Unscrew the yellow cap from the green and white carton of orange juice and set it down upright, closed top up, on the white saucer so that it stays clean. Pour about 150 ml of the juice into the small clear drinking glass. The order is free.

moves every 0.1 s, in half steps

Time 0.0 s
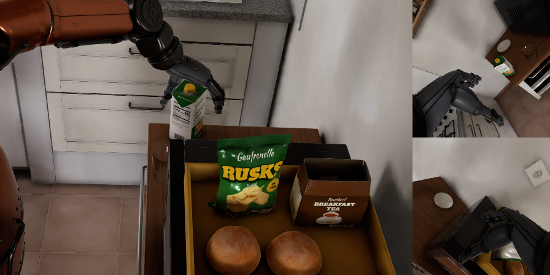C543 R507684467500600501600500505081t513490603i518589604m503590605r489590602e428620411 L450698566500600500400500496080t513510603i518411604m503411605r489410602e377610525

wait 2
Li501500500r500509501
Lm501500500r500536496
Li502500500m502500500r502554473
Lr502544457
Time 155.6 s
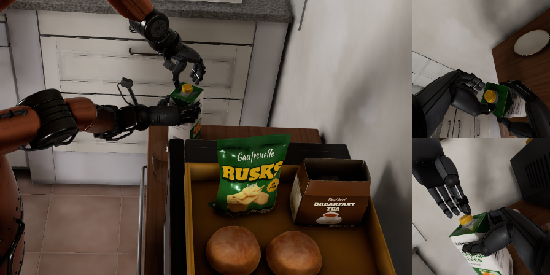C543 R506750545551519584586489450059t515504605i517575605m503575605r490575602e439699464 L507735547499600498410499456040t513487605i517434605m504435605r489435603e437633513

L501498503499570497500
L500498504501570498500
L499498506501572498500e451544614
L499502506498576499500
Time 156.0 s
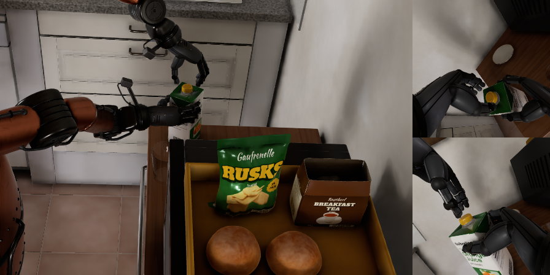C543 R506749545551519584586489450059t515504605i517575605m503575605r491575602e439699464 L507734547500600500400500508040t513487605i517434605m504435605r489435603e425638540

L499504506498588499500e474572586
L498504508498598499500
L498506504496604498500
L496510503499600497500
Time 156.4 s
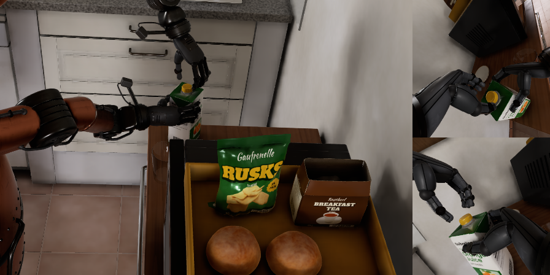C543 R506749545551519584586489450059t515504605i517575605m503575605r491575602e439699464 L507735547500600499432501573040t513487605i517434605m504435605r489435603e423655554

L496520503499562497500
L498528499500522500500
L498526499
L500518500
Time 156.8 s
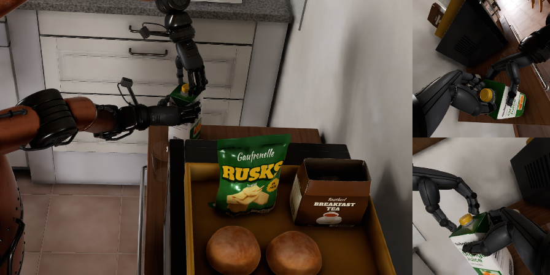C543 R506749545551519584586489450059t515504605i517575605m503575605r491575602e439699464 L506740547500600499446501584040t513487605i517434605m504435605r489435603e428664555

hold
Rt500543489r500494500
hold
hold
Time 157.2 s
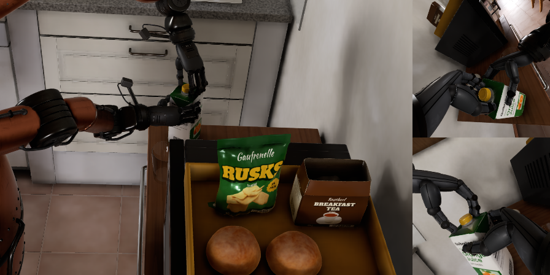C543 R506749545551519584586489450059t516504605i517575605m503575605r490575602e439699464 L506741547500600499446501584040t513487605i517434605m504435605r489435603e428665555

L501498503496500498500t500487500i500512500m500512500r500513500
L501498503493500496500
Lt500487500i500512500m500512500r500513499
Lt500500499i500499499m500498499r500502499
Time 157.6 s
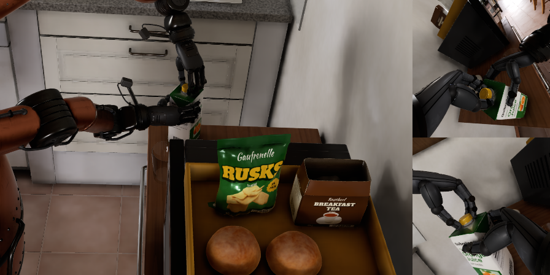C543 R506749545551519584586489450059t516504605i517575605m503575605r490575602e439699464 L507740548502600496446505584022t513478606i518443606m504444606r489448602e427666556

Lt500494498i500501499m500498499
Lt501489496i500504498m500500498
L500498500t501488496i500506498m500503498
L500498500497494501500t501488497i500509498m500506499r500502500
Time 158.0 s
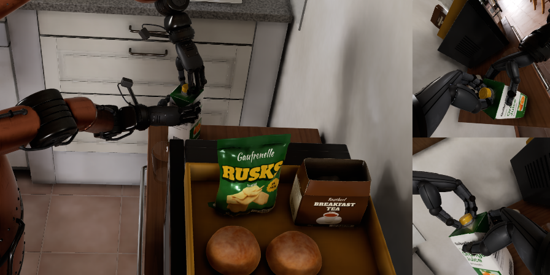C543 R506750545551519584586489450059t516504605i517575605m503575605r490575602e439699464 L507741548501600496446504584021t513476604i518442605m503442605r489446602e427666556

L501496498496460503500t500491498i499508499m500505499
L504494497498422504500t500493498i499506499
L501494498500404504500m500503499
L501494498499402506500
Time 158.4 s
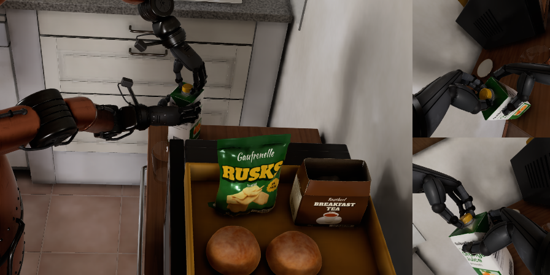C543 R506750545551519584586489450059t516504605i517575605m503575605r490575602e439699464 L507740547501600495409503541021t512477604i517443605m503443605r489448602e422655555

L502496496497406505500t502490498
L504496497498410504500t503488497i500506499
L502498501500416504500t503487496i500507498m500504499
L502498501500422504500
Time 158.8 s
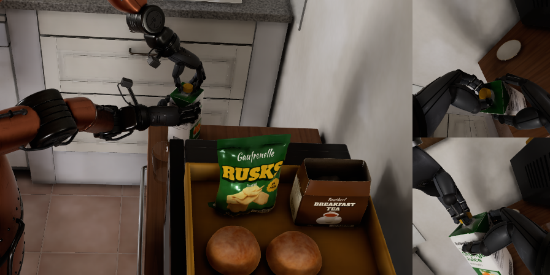C543 R506750545551519584586489450059t516504605i517575605m503575605r490575602e439699464 L507740547501600494403500477020t513476604i518443605m503443605r489448602e428640539

L502498501500426504500t502487497i500509498m500505499
L500500500499428506500t501488497
L502500501499428506500
L504500500500428504500
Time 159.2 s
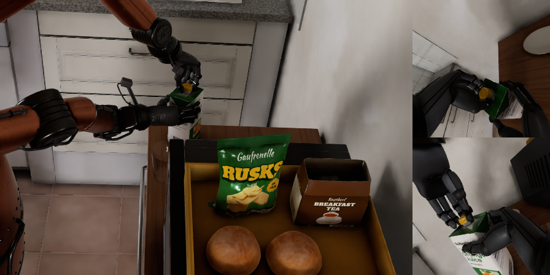C543 R506750545551519584586489450059t516504605i517575605m503575605r490575602e438699464 L507739548501600493429496430020t513476604i518443605m503444605r489448602e441637507

L504498500502422505500e557592313
L504496502502416505500
L504496502502410505500
L501498503499404506500
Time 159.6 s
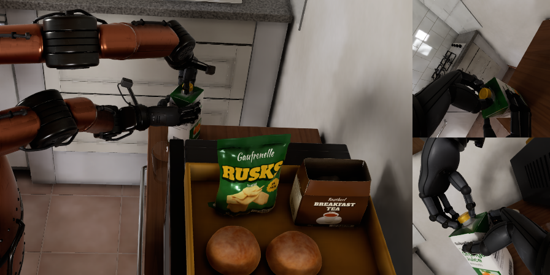C543 R506750545551519584586489450059t516504605i517575605m503575605r490575602e439699464 L508738547502600494485495401020t513476604i518443605m503444605r489448602e451661474

L498500504499400506500e525592508
L495500504499406506500
L495498504500440504500
L496496503
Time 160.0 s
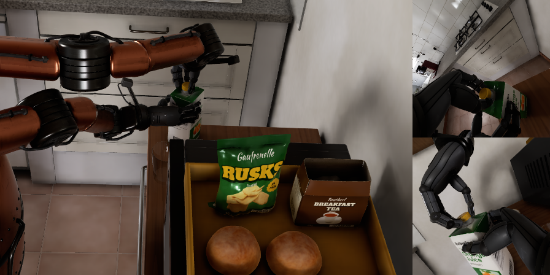C543 R506750545551519584586489450059t516504605i517575605m503575605r490575602e439699464 L508738548501600495538495408020t513476604i518443605m503444605r489448602e456675479

L500492500
L500492500
L499496502
hold
